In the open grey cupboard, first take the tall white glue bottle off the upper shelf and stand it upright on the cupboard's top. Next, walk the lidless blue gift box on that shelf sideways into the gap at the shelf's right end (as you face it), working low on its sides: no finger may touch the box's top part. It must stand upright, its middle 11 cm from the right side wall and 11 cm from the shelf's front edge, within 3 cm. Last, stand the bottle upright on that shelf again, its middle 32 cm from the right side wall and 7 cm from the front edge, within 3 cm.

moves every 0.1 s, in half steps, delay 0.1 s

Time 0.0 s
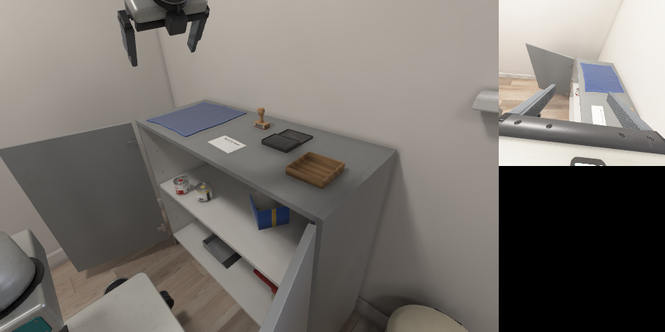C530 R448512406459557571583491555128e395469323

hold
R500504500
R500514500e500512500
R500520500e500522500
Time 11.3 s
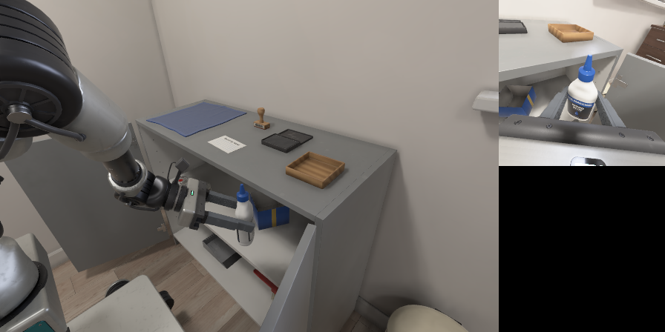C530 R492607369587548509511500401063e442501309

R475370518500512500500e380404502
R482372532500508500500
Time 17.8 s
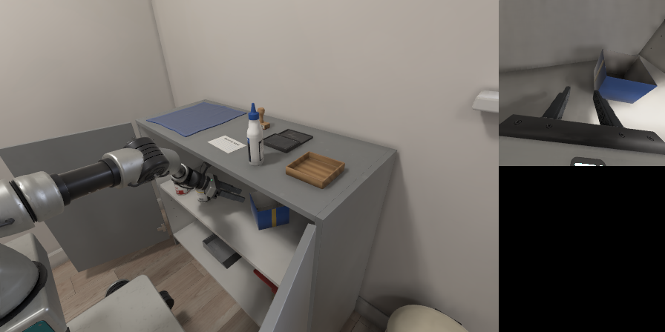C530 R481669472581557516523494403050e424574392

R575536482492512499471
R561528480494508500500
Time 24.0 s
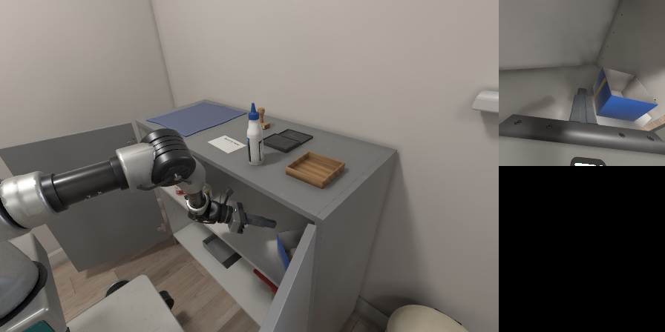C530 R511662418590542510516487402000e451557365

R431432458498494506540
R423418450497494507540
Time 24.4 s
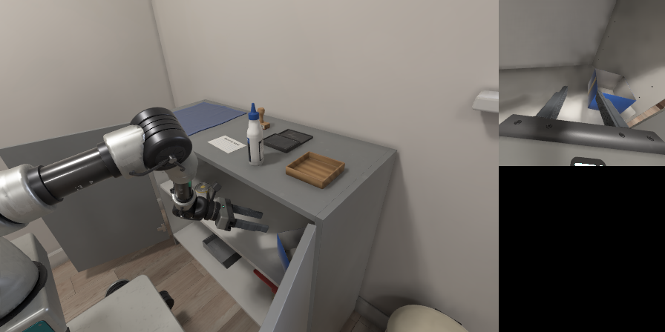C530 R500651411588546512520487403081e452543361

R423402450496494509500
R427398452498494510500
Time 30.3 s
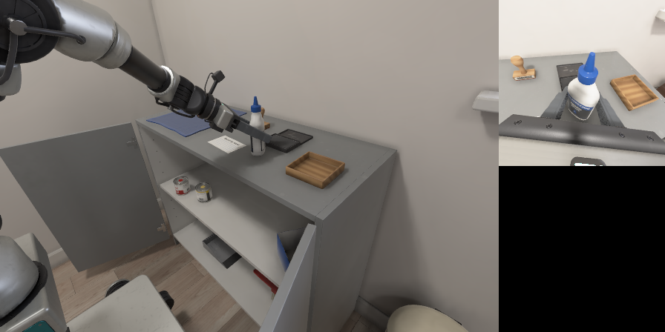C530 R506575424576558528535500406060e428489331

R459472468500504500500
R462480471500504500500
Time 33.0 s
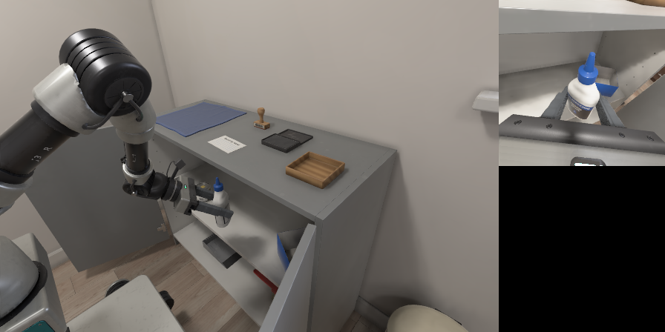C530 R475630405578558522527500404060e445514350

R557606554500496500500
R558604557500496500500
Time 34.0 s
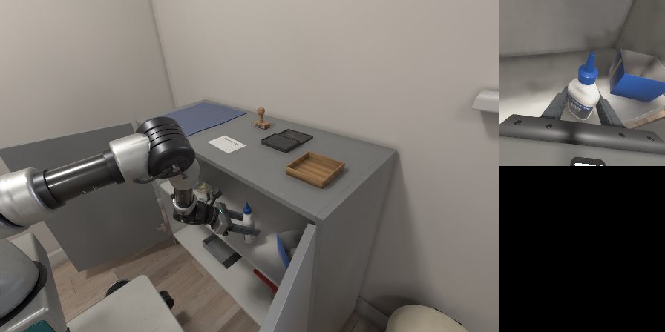C530 R493668422577558525531500405060e453551361

hold
R500502500500500500540
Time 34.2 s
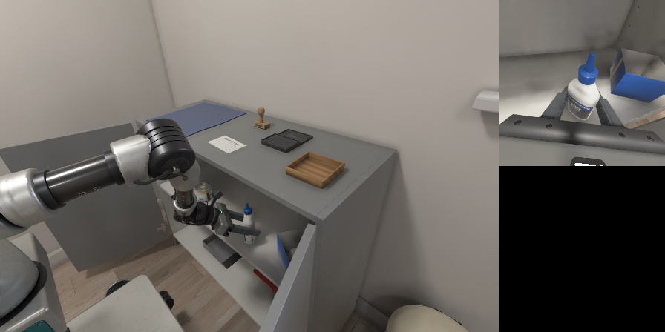C530 R493668422577558525531500405060e453551362

R500502500500500500540
R500502500500500500540
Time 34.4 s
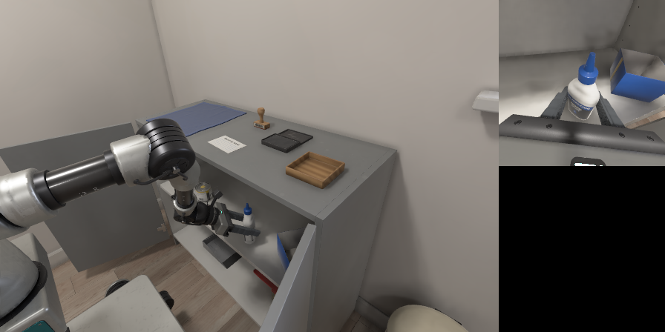C530 R493668422577558525531500405073e453551362

R500500500500500500521
hold
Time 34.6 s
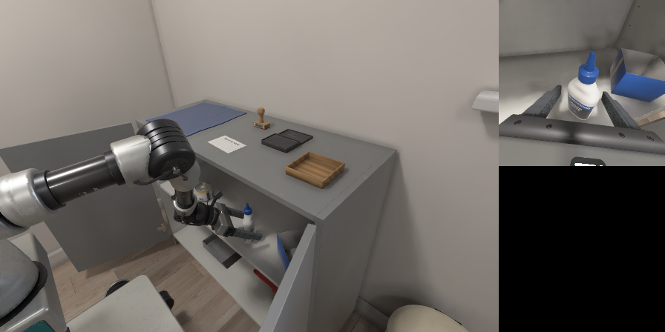C530 R493668422577558525531500405105e453551362

hold
R498498499
R483490495
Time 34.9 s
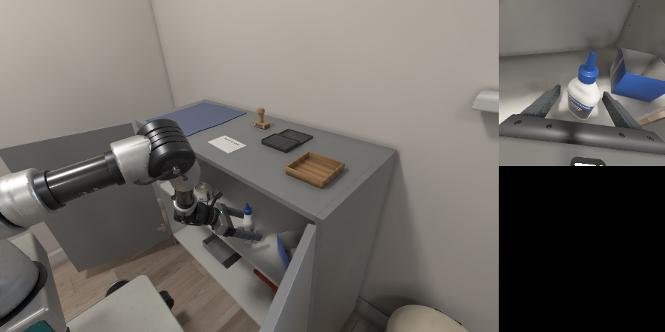C530 R493668422577558525531500405104e453551362

R464480487
R439468481
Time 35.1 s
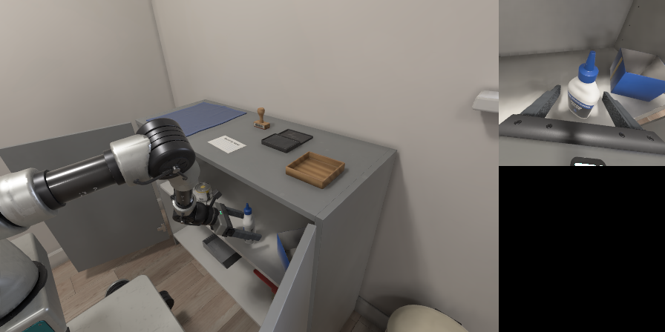C530 R491667422577558525531500405104e453551362

R422462474
R410456471
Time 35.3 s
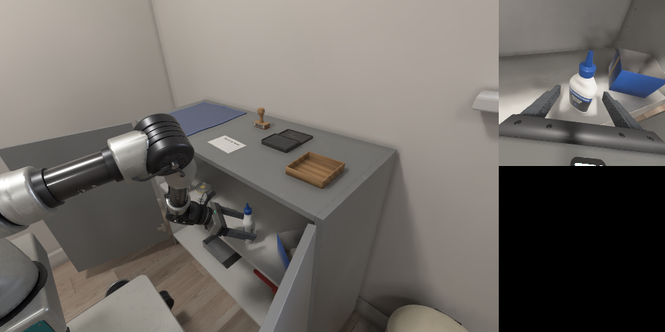C530 R486665420577558525531500405104e452549361

R407454470
R414458473
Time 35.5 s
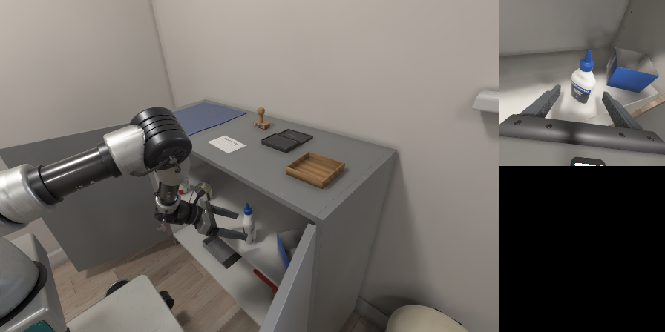C530 R478661417577558526531500405104e452545362

R429466477
R457480484
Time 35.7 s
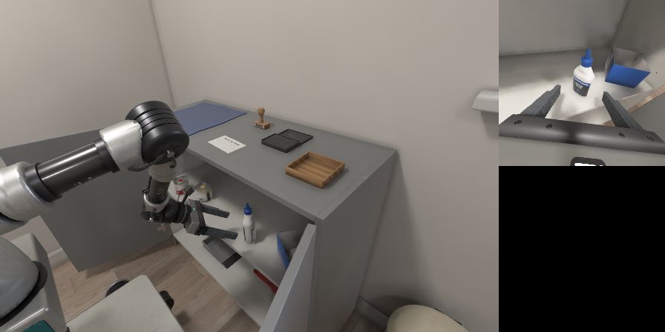C530 R470657415577558526531500405104e451543363

hold
R496498498
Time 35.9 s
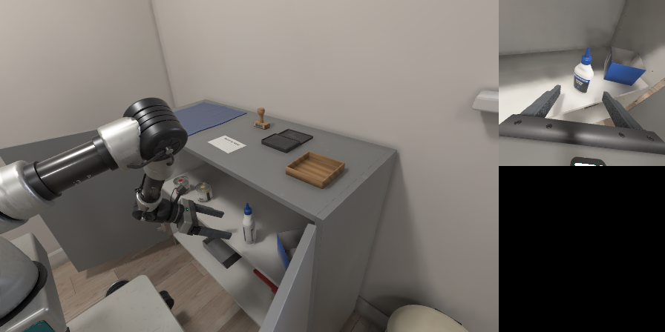C530 R467655414577558526531500405104e450541363

hold
hold
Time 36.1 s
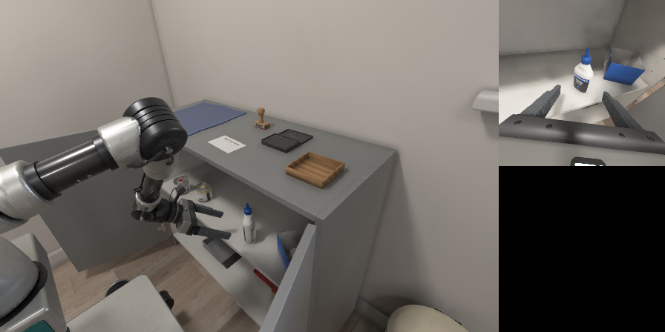C530 R466655414577558525531500405104e450541364

R500500500
hold
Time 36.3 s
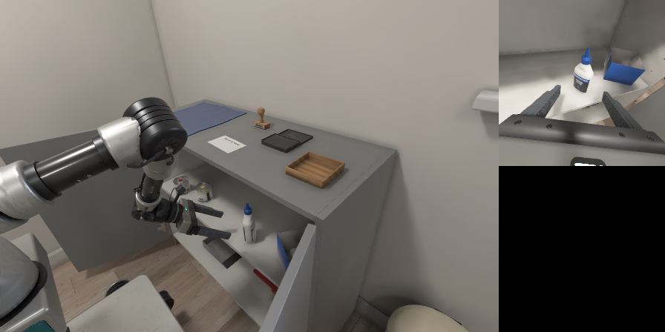C530 R466655414577558525531500405104e450541364

hold
hold
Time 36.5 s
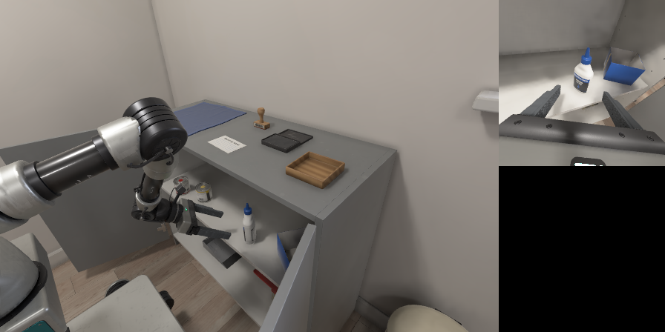C530 R466655414577558525531500405104e450541364

hold
hold
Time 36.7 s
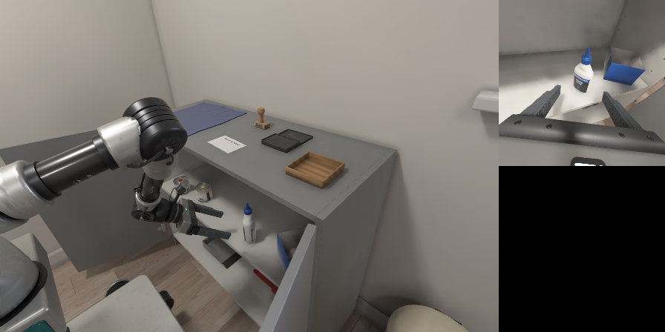C530 R466655414577558525531500405104e450541364

done
